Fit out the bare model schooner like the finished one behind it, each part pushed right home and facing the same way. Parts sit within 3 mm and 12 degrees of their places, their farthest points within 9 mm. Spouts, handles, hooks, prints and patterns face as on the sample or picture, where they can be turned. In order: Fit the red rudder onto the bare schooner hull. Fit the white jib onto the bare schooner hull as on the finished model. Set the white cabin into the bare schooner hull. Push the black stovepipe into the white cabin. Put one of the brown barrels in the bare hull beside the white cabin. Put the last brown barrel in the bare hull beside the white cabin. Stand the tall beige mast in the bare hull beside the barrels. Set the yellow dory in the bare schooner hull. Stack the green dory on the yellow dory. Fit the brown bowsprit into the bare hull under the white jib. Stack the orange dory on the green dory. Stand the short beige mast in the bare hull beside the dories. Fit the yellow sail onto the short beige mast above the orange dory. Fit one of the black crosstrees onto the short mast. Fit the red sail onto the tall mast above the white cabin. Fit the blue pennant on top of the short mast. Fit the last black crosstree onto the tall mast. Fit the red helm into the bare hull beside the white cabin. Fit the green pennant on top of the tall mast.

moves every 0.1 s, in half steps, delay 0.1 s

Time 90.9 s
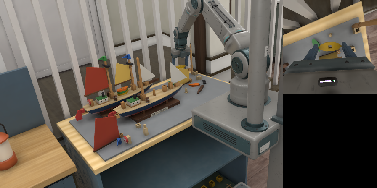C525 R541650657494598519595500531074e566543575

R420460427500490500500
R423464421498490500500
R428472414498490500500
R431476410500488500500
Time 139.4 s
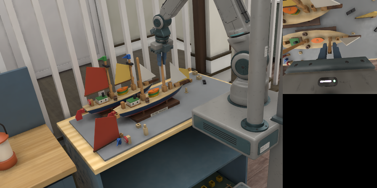C525 R512619587490598516584499555017e567509526

R500450500
R500432500
R504420503500496500500
R509426509500494498500
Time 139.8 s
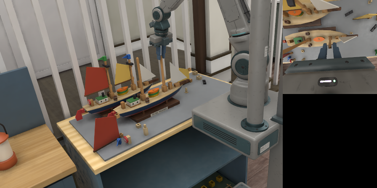C525 R512608586490598516584499555017e570507523

R521448532501488496500
R537476552501482492500
R550506570502472490500
R555522575502466488512
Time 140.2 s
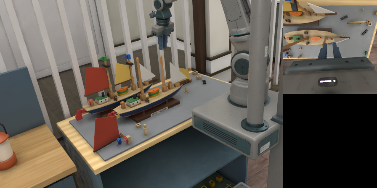C525 R517599594492598516578496563017e574506522

R552530571502464486500
R546530560502464486500
R539530550502462486500
R535528546502462486500
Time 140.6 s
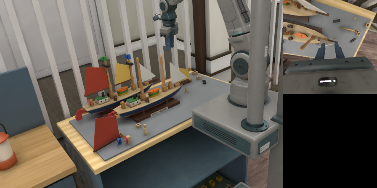C525 R527605607497599515559489580029e572509530

R532528543500464486500
R530528541500464488500
R530526539498462488500
R529526537498462488500
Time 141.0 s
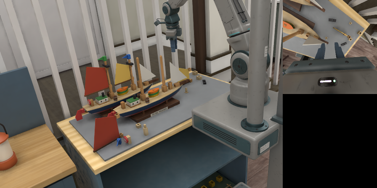C525 R533611616502599515535485593029e571512537

R527528536498464486500
R527528536498464486500
R529528537498464488500
R529530537498462488500
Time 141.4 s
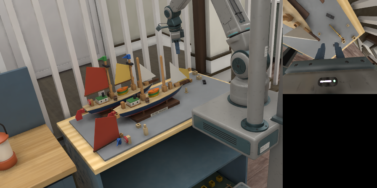C525 R539616623508599514508485599029e570516545

R530532539496462487500
R528536539494464487500
R532538541496464487500
R534544544496464487500
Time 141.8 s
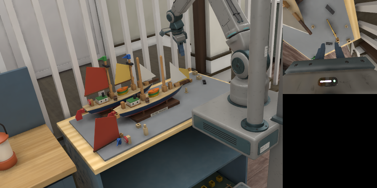C525 R545623631513598513481489598029e570521553

R537550548494464487500
R537558552494464487500
R537564550494468489500
R532564541495474491500
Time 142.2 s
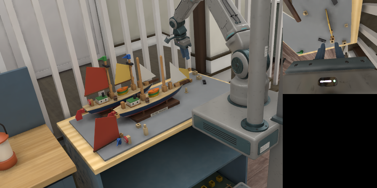C525 R552634641518597513456496590029e571528563

R524558530497482493500
R513550518499486496500
R505536507
R502522502
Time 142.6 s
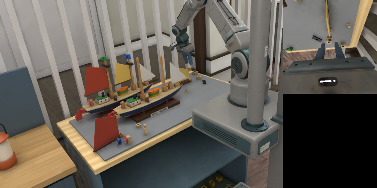C525 R557645646521597513445500584029e571537571

R500510500
R500504500500500500500
hold
hold
R500502500
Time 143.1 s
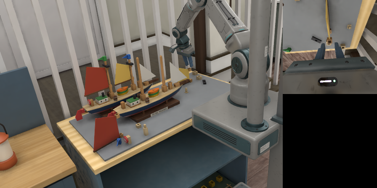C525 R557647646521597513445500584029e570538572

R500508500
R500518500
R500526500
R500530500
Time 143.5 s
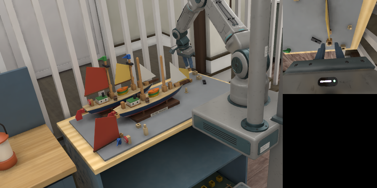C525 R557649646521597513445500584029e570539573

R500530500
R500522500
R500512500
hold
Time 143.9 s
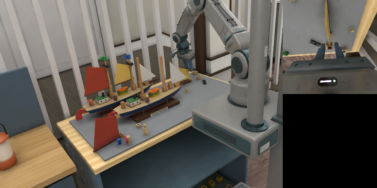C525 R557655646521597513445500584029e569542575

hold
R500500500500500500471
hold
hold
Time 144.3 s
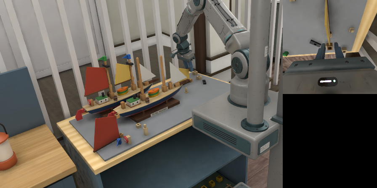C525 R557655646521597513445500584016e569542575

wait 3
R500490500
R500476500
R498454498
R495434495
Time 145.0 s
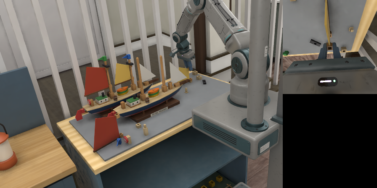C525 R556653647521597513445500584017e569541574

R484414485
R475402476
R466402460
R461408450
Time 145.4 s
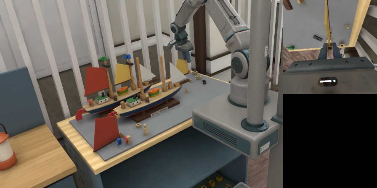C525 R554637644521597514445500584017e571533567

R456414441498500502500
R455418438
R453420436
R451422434498502502500
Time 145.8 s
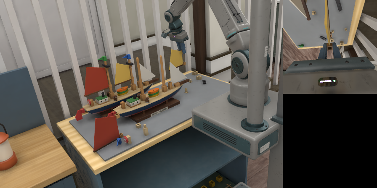C525 R545619633520597513445500584017e571522556

R452424432
R454426432
R450428430500500502500
R448430427
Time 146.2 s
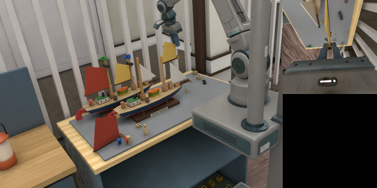C525 R536604619519597513446500584017e571515544

R449432425498500502500
R449436425
R449440425498502502500
R449446423
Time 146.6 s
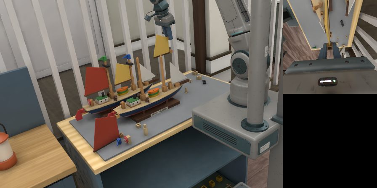C525 R525590605518598512446500584017e572510534

R452458428
R457474437
R467496454
R479516468
